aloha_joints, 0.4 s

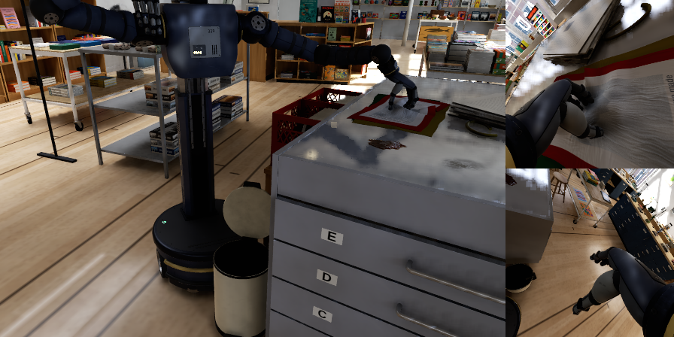R joints 116 65 -64 134 -82 105 -111, 360 -231 1221, 0 0 -100, 100 0 0, 96, tips 15 -12 123, 21 106 124, 4 106 125, -13 107 122, -28 104 102. L joints 25 67 -12 78 34 -78 58, 510 668 935, 1 2 -100, -45 -89 -2, 53, tips 14 -3 125, 21 -70 125, 4 -73 125, -13 -65 122, -28 -90 109. Torso joints 699. Camera 1581 -427 1310, -83 36 -42, 39 92 1
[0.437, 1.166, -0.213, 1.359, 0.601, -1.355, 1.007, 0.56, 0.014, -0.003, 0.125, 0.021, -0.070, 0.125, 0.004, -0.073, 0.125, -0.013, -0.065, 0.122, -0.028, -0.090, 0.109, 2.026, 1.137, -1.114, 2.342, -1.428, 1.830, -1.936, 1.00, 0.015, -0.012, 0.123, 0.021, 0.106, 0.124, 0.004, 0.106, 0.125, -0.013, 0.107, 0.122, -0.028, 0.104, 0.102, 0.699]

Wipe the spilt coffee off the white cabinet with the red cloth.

[0.427, 1.166, -0.213, 1.365, 0.596, -1.352, 1.017, 0.00, 0.019, -0.059, 0.109, 0.019, -0.038, 0.116, 0.005, -0.047, 0.120, -0.012, -0.053, 0.122, -0.028, -0.088, 0.109, 2.027, 1.140, -1.112, 2.342, -1.426, 1.830, -1.938, 1.00, 0.015, -0.012, 0.123, 0.021, 0.106, 0.124, 0.004, 0.106, 0.125, -0.013, 0.107, 0.122, -0.028, 0.104, 0.102, 0.699]
